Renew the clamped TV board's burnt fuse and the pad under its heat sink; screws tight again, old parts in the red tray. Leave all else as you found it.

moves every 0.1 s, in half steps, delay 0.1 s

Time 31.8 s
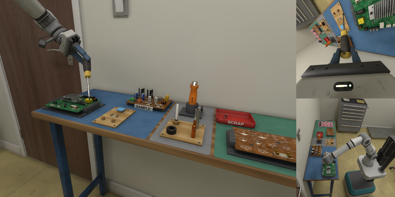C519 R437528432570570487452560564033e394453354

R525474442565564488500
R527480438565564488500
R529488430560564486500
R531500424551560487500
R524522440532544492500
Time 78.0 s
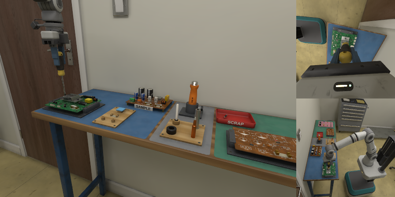C519 R407532432500600500499500600031e398447344

R499502498499376498500
R499502498500376500500
R502502499500376500500
R500502500500374500500
R500502500500374500500
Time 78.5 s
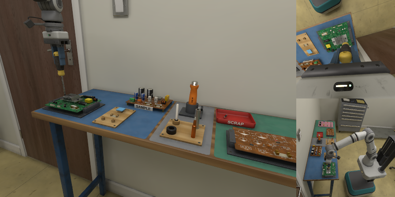C519 R407532432500600500411500546031e398447344

R500502500502376499500
R500502500502376499500
R500502500502376499500
R500502500500376500500
R500502500500376500500
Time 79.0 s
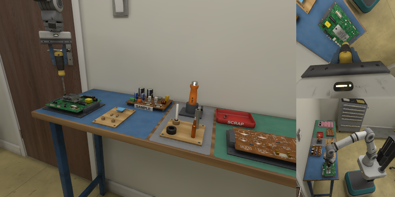C519 R407532432500600500419500442031e398447343

R500502500500374500500
R500502500500374500500
R500502500500384500500
R500502500500424500500
hold
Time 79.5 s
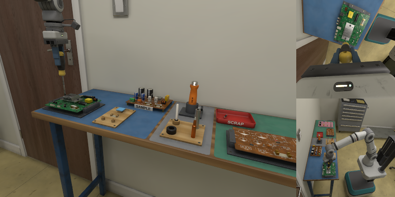C519 R408532432500600500513500401031e398447344

R500502500500494500500
hold
hold
R500492500
R500484500500508500500
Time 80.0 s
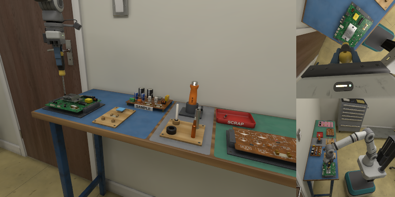C519 R408532432500600500527500404031e398447344

R499484498500550500500
R499492498500594500500
R500498500500618500500
R500498500500622500500
R499498498500624500500
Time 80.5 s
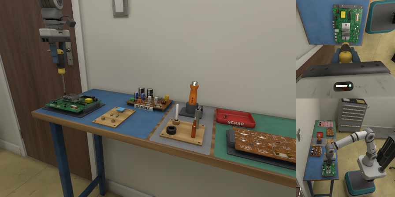C519 R408530432500600500463500407031e398446343

R499498498501624502500
R500500500501624502500
R500500500500624500500
R500500500498624501500
R497498499500624500500
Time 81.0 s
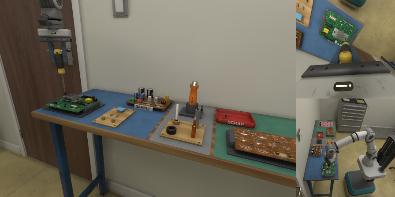C519 R408530432500600500400501491031e398446343

R500498500500624500500
R498498501500622500500
R500500500501624502500
R500500500501624502500
R500498500500624500500
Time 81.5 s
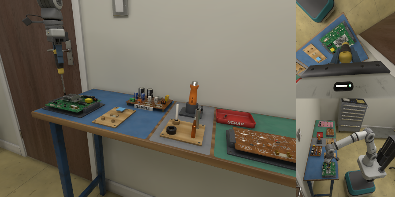C519 R407530432500600500446500584031e398446343

R501498502500624500500
R500500500500624500500
R500500500500624500500
R500500500500624500500
R501500502500624500500
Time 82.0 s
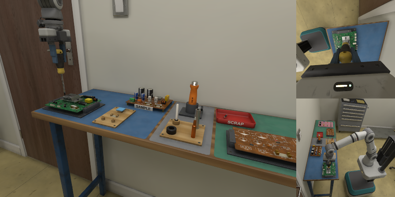C519 R407530432500600499550500587031e398447343

R502502499500624500500
R502506499500616500500
R500512500500574500500
R500514500500522500500
R499510498502458499500
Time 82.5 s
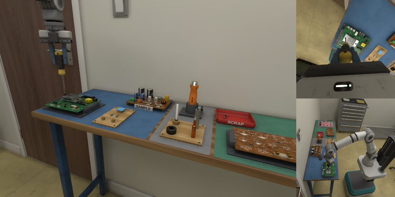C519 R408531432500600499598500518031e398447344

R499504498500408500500
R499504498499380498500
R500504500497374499500
R499504498500374500500
R499504498500374500500
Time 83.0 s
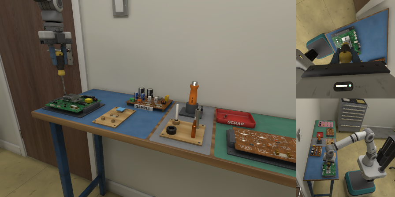C519 R407532432500600500552500585031e398447344

R499504498499374498500
R500504500499374498500
R502504499497374499500
R502504499500374500500
R501504497499374498500
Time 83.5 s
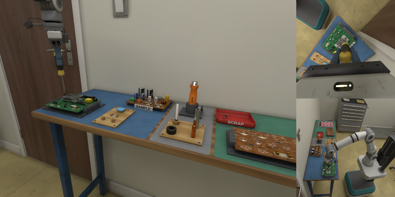C519 R407532432500600500448500585031e398447344

R499504498499374498500
R500504500499374498500
R502504499499374498500
R502504499499374498500
R502504499499374498500
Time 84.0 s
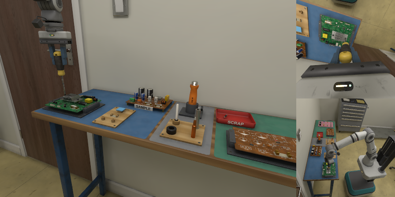C519 R407532432500600501400500493031e398446343

R502504499499374498500
R502504499499374498500
R503504501499374498500
R501504502499374498500
R501504502499374498500
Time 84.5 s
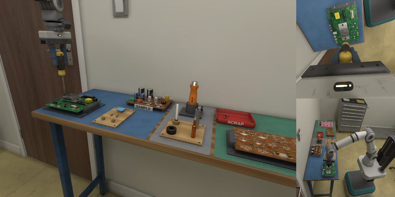C519 R408532432499600500461500408031e398446343

R500504500500382500500
R500504500500422500500
hold
R500504500500492500500
hold
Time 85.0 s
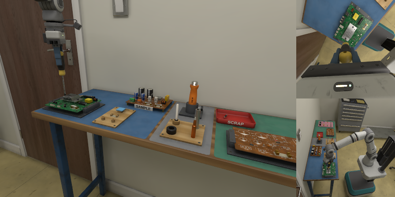C519 R408532432499600500526500403031e398447344

hold
R500494500
R500484500500508500500
R499484498500548500500
R499490498500592500500
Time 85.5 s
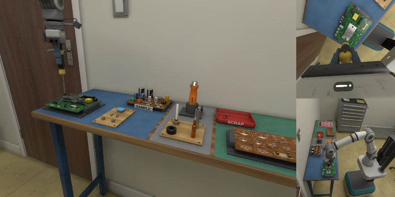C519 R408530432499600500521500402031e398447343

R500498500500618500500
R500498500500624500500
R499500498500624500500
R499498498500622500500
R500500500500622500500
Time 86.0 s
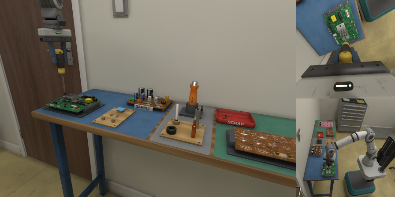C519 R408530432500600501427500432031e398446343

R500498500500624500500
R497500499501624502500
R497500499501624502500
R500498500501624502500
R500498500498624501500
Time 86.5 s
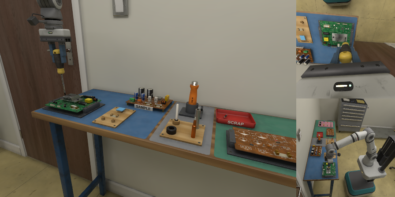C519 R407530432500600501406500533031e398446343

R500500500498624501500
R500500500500624500500
R500498500500624500500
R500498500500624500500
R501500502500624500500
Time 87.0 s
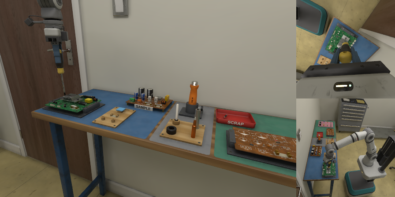C519 R407529432500600499486501599031e398446343

R501500502500624500500
R500500500502624499500
R500500500502624499500
R500502500501624502500
R502504499501616502500
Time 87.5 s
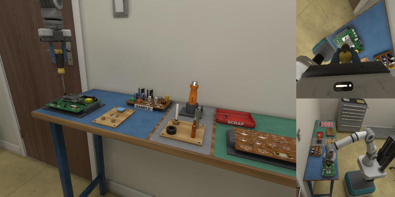C519 R407530432500600500582500557031e398447343

R502512499500576500500
R500514500500522500500
R498510501500456500500
R499504498500406500500
R499504498499382498500
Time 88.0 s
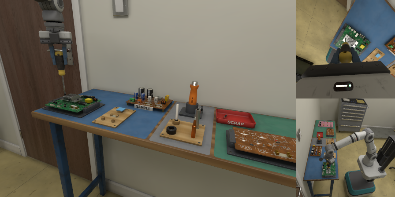C519 R408532432500600500593500537031e398447344

R499504498499376498500
R500504500499374498500
R500504500499374498500
R500504500499374498500
R499504498499374498500
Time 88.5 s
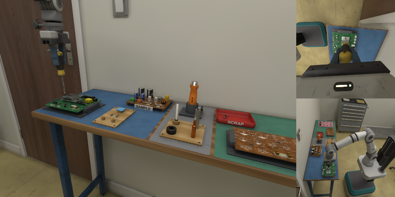C519 R407532432501600500511500599031e398447344

R501504497500374500500
R502504499500374500500
R502504499499374498500
R500504500499374498500
R502504499499374498500
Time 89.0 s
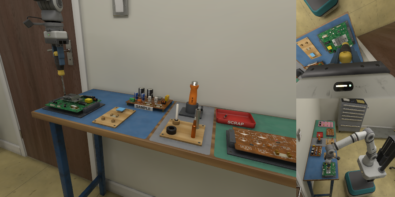C519 R407532432500600501417500555031e398446343

R502504499499374498500
R502504499499374498500
R502504499499374498500
R502504499499374498500
R502504499500374500500
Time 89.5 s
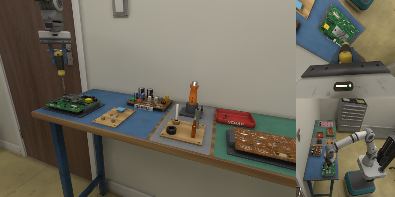C519 R408532432500600501413500451031e398446343

R500504500499374498500
R500504500499374498500
R500504500499374498500
R502504499500382500500
R500504500500422500500
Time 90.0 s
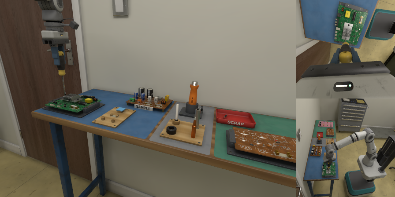C519 R408532432500600500503500400031e398447343

R500504500500466500500
hold
hold
R500494500
R500484500500508500500
R500484500500548500500
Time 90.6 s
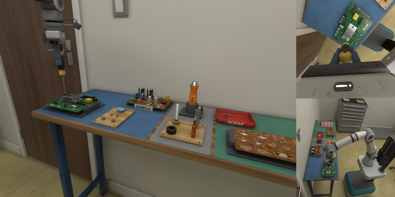C519 R408531432499600500526500404031e398447343

R499490498500592500500
R500498500500618500500
R500500500500622500500
R499500498500624500500
R499498498500624500500
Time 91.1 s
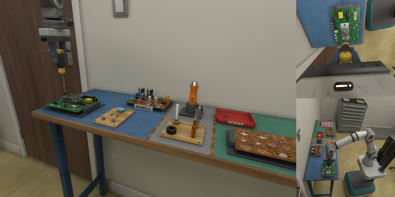C519 R408529432500600501453500412031e398446343

R499498498501624502500
R500498500501624502500
R500500500499624503500
R498500501498624501500
R500500500500624500500
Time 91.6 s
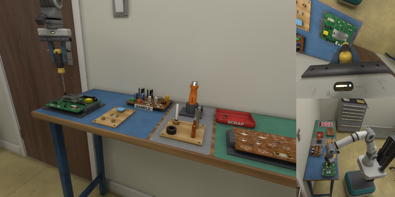C519 R408529432500600501400500501031e398446343

R498498501500624500500
R500498500500624500500
R500500500500622500500
R500500500500622500500
R500498500501624502500
